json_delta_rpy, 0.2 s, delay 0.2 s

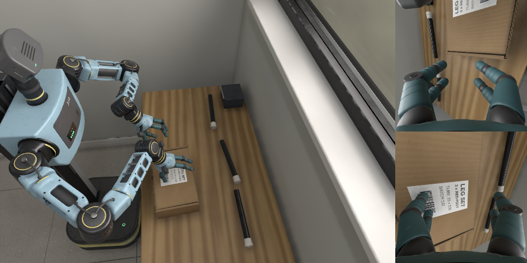R 506 -113 885, 43 6 -90, 89 13 43, 112, tips 19 -66 131, 19 66 131, -19 65 131, -19 -65 131. L 433 48 926, 59 -9 -80, -81 -11 -58, 49, tips 19 33 131, 19 -33 131, -19 -33 131, -19 34 131. Base. Camera 569 -657 1879, 3 60 -80, 100 -5 0

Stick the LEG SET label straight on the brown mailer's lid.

{"right": {"position": {"x": 2.6, "y": -9.5, "z": 19.6}, "rotation": {"roll": 0.5, "pitch": -0.3, "yaw": 0.4}, "ring": {"ring_x": 0.0, "ring_y": 1.3, "ring_z": 0.8}}, "left": {"position": {"x": 0.1, "y": 0.3, "z": 0.2}, "grip": 0.45}}
